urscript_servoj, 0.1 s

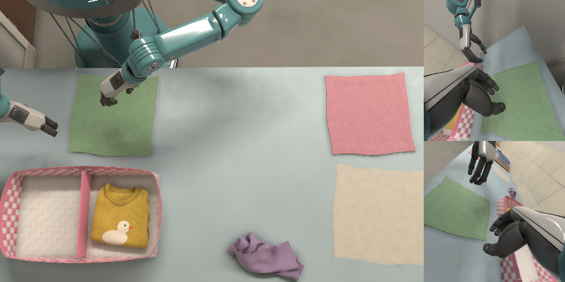R joints 101 37 -99 96 96 -45 -7, 533 -70 901, -3 2 -100, 44 90 0, 32, tips 15 23 124, 21 70 125, 4 70 125. L joints 76 55 -69 121 81 -61 -1, 447 137 902, -4 -1 -100, -45 89 1, 31, tips 15 -24 124, 21 -70 126, 4 -70 125. Torso joints 242. Base. Camera 859 390 2042, -23 0 -97, 1 100 0
servoj([1.7604, 0.6391, -1.7244, 1.6822, 1.6670, -0.7796, -0.1157]) # right
rq_move(170) # right
set_thumb([0.015, 0.023, 0.124]) # right
set_index([0.021, 0.070, 0.125]) # right
set_middle([0.004, 0.070, 0.125]) # right
servoj([1.3228, 0.9572, -1.2056, 2.1054, 1.4088, -1.0581, -0.0146]) # left
rq_move(172) # left
set_thumb([0.015, -0.024, 0.124]) # left
set_index([0.021, -0.070, 0.126]) # left
set_middle([0.004, -0.070, 0.125]) # left
set_torso([0.242])
set_base([0.000, 0.000, 0.0000])

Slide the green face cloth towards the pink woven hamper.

servoj([1.7205, 0.5410, -1.6980, 1.5853, 1.7002, -0.7904, -0.2162]) # right
rq_move(169) # right
set_thumb([0.015, 0.024, 0.124]) # right
set_index([0.021, 0.071, 0.125]) # right
servoj([1.3005, 0.9482, -1.2168, 2.1118, 1.4439, -1.0471, -0.1307]) # left
rq_move(170) # left
set_thumb([0.015, -0.023, 0.124]) # left
